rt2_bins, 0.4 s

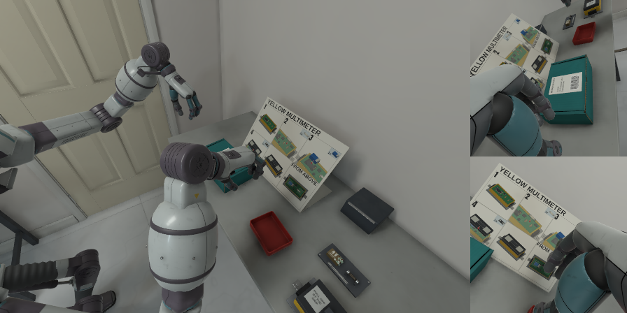R 795 -195 1026, 26 3 -96, 96 12 26, 50, tips 21 23 153, 30 93 154, 5 93 154. L 765 251 1021, 0 0 -100, -61 79 0, 35, tips 22 -31 153, 30 -86 154, 6 -86 155. Base. Camera 567 -559 1516, 35 64 -68, 88 -47 1

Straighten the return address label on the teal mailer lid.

0 126 128 129 128 128 128 148 128 128 128 128 128 128 128 128 128 128 129 129 128 128 128 181 128 128 128 128 128 128 128 128 128 128 128 128
